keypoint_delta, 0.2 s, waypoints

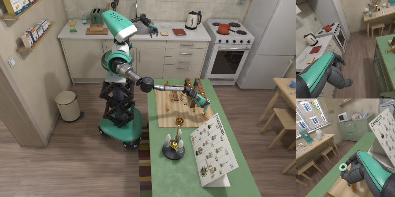R 536 1100 1169, 72 61 34, 43 0 -90, 7, tips 15 31 124, 15 62 125, 7 45 63, -10 42 57, -22 41 51. L 98 900 1947, 13 96 -23, -87 -1 -50, 32, tips 15 -14 124, 15 -80 125, 7 -44 74, -10 -40 66, -21 -39 59. Base. Camera 1278, 3 68 73, 100 -4 0

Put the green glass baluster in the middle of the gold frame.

R487490494505500490499500502t502519494i503480492m500500499r500501499l500501499 L499501500497499498505499502t500500500i500499500m500500500r500500500l500500500 B500500500
